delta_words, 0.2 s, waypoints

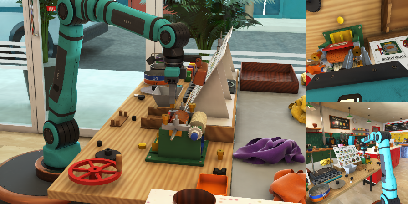R 72 466 1534, 0 100 0, 16 0 99, 24. Base. Camera 1414, 0 30 96, 100 -1 0

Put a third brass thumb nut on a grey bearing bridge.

R down 10 close 23 B500500500
